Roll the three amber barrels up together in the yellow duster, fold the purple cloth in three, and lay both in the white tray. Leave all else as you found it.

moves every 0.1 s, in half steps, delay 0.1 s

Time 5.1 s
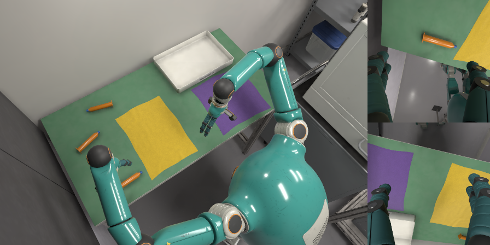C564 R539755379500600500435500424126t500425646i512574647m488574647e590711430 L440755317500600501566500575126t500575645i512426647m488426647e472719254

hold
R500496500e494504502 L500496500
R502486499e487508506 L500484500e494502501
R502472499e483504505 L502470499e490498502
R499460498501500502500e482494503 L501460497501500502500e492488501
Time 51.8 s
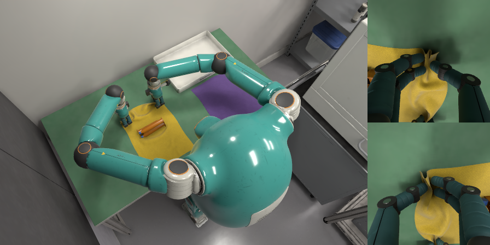C564 R472798426501600499555499417006t500490642i512511644m488516645e545730434 L434797400500600498445502583006t500510642i512485645m488489644e422725328

Rt500503500i500497500m500492499 Lt500497500
Rt500503499 Li500506499m500503500
Ri500498500m500492499 Lt500497499i500506499m500503499
Rt500503499i500497499 Lt500497499m500504499
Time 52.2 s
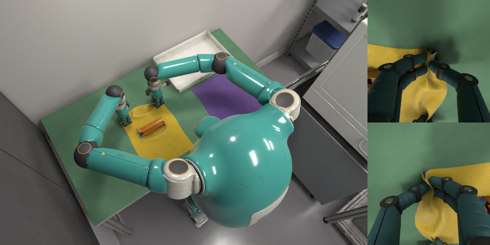C564 R472798425501600499555499417000t500493642i512508644m488513645e545730434 L434797400500600499445501583001t500508642i512489645m488491644e422725328

Rm500493498 Lt500497499i500505499
Li500505499
Rt500502500i500497500m500494499
Lt500497500i500506499m500503500
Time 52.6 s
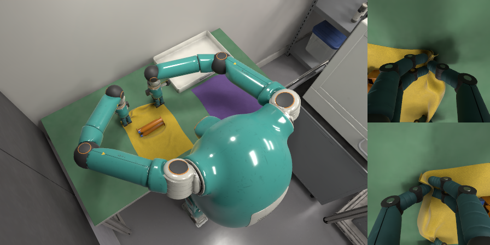C564 R472798426500600499555499417000t500495642i512507644m488509644e545730434 L434797400500600498445501583000t500506642i512490645m488493644e422725328

Ri500497499
Rt500503499i500496499m500494499 Lt500497499m500503499
Lt500496498i500507498m500504498
Rm500494498 Lm500504499
Rt500504499m500494498
R500500503i500496498 L499500501
R503490500501500501500i500495498m500494498 L499490499503500500500
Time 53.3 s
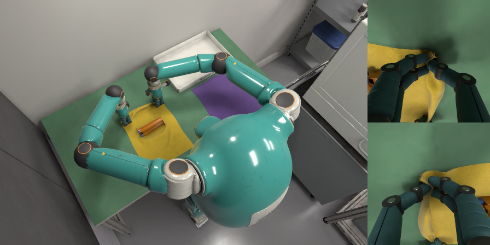C564 R472797426500600499555499417000t500495643i512507645m488508645e545730434 L434797400500600498445501583000t500506643i512492645m488494645e422725328

R506476492503500503500 L503476492504500501500
R512464483506500503500t500505498m500494498 L512462483506500503500t500495498m500504498
R517462475506500503500 L517462475507500504500
R520466469507500504500e515474513 L520464469507500504500
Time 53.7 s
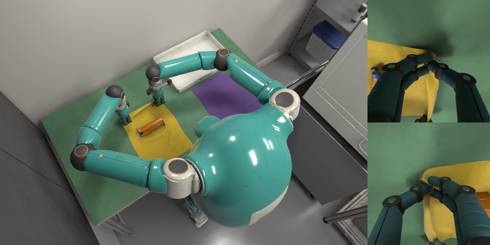C564 R473792423499600502555502417000t500495643i512507645m488507645e547728436 L435791398499600502445498583000t500506643i512493645m488494645e421722325

R522466468508500506500 L522468468507500504500i500506498
R522468465508500506500 L523468467508500506500
R525474462508500506500 L525474462508500506500
R525476462508500506500 L526476461510500507500
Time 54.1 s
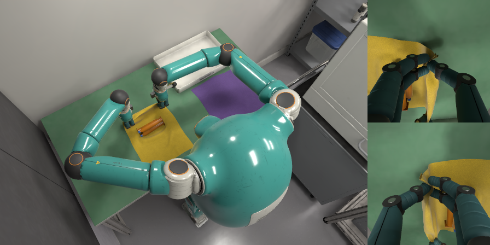C564 R478785416494599508555510417000t500495643i512507645m488507645e550722439 L440784391494599508445490583000t500506643i512493645m488494645e419717317

R525484459508500506500 L528484460508500506500
R526492458510500504500 L526490458508500506500
R528500457510500504500 L528498457510500504500
R528508457510500507500 L528508457510500504500
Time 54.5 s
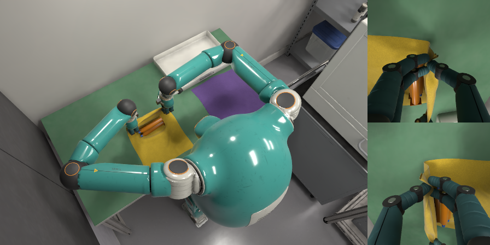C564 R484781408490598516554519418000t500495643i512507645m488507645e551720440 L446781382489598516446481582000t500506643i512493645m488494645e419713308

R526518458510500507500 L526518461508500506500e501496472
R523524464508500506500 L525526465508500506500
R516532476510500504500 L517532475510500507500
R507538487510500504500 L509538486510502507500
